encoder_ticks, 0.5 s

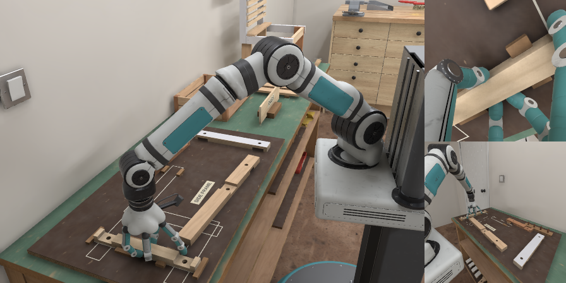R joints -35 45 80 -3 55 -43, 583 360 35, 3 -3 -100, 17 98 -2, 30, tips 0 -25 146, 89 -29 145, 12 19 145, -12 18 145, -89 -29 145. Torso joints 577. Base. Camera 227 1034 743, 22 -85 -47, -97 -23 -3
1647,2560,2956,2019,2671,1555,30,0,-25,146,89,-29,145,12,19,145,-12,18,145,-89,-29,145,577,0,0,2048

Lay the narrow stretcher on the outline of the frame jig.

1655,2557,2958,2046,2672,1531,32,0,-26,146,89,-29,145,13,19,145,-12,20,145,-89,-29,145,577,0,0,2048
